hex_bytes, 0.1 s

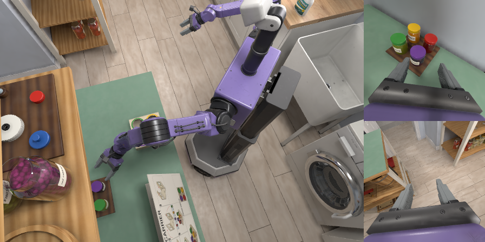R 34 1129 1090, -79 62 -2, -2 0 100, 60. L -359 1140 183, -58 59 -57, -70 0 71, 74. Base. Camera 2039, 3 93 37, 100 -3 0

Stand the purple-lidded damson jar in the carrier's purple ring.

8008008008008008005D58647B589B800800800363800800800
